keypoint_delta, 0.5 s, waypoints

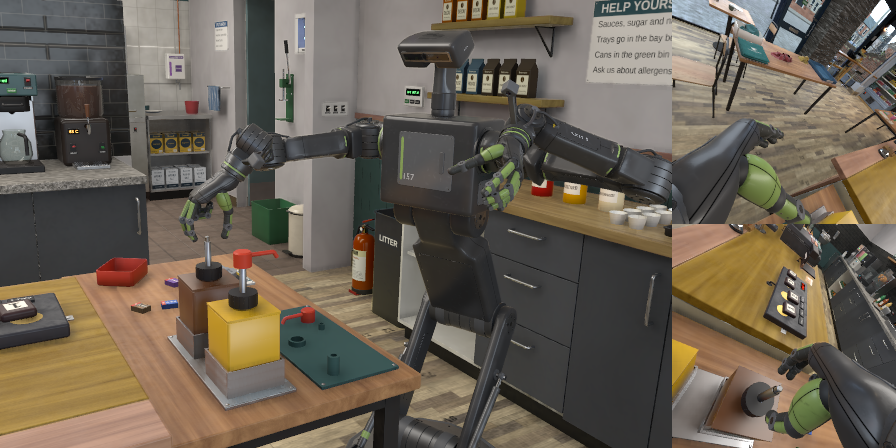R -267 357 1316, 0 100 -1, -94 -1 -34, 51, tips 15 14 124, 24 80 126, 6 80 126, -10 41 66, -21 39 59. L 253 200 1148, -86 45 -25, -37 -21 91, 96, tips 15 12 123, 21 -106 124, 4 -106 125, -13 -107 122, -28 -104 102. Base. Camera 613, 1 24 97, 100 -2 0

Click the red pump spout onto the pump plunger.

R570451547481500533517500466t500499500i500500500m500500500r500500500l500500500 L500500500500500501500500501 B500500500
